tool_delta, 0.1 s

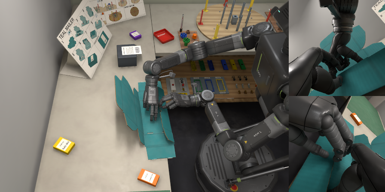R 72 1147 916, -2 100 -2, 1 -2 -100, 96, tips 15 -12 123, 24 104 125, 4 109 125, -10 40 66, -21 39 60. L 117 1111 913, -79 60 -14, 59 80 11, 11, tips 14 -36 122, 23 -61 125, 6 -62 124, -10 -41 62, -21 -40 56. Base. Camera 1922, 2 75 66, 100 -2 0

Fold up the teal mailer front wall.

R503498512504502499500t505500500i500500500m504495502r500500500l500500500 L497499484487499499493t501496499i500503499m500503500r500500498l500500499 B500500500
